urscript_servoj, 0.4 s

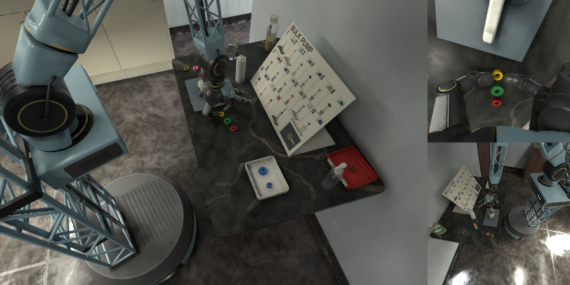R joints -1 44 0 129 -3 2 6, 565 4 757, 10 0 -99, 99 -3 10, 20, tips 0 -23 158, 30 125 157, 0 20 161, -30 123 158. Torso joints 512. Camera 202 -561 1551, 27 48 -83, 84 -54 -4
servoj([-0.0167, 0.7614, -0.0057, 2.2530, -0.0595, 0.0270, 0.0993])
rq_move(222)
set_thumb([0.000, -0.023, 0.158])
set_index([0.030, 0.125, 0.157])
set_middle([0.000, 0.020, 0.161])
set_ring([-0.030, 0.123, 0.158])
set_torso([0.512])

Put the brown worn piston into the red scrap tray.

servoj([-0.0136, 0.7056, -0.0021, 2.2659, -0.0591, 0.0699, 0.0980])
set_index([0.030, 0.124, 0.157])
set_ring([-0.030, 0.125, 0.156])
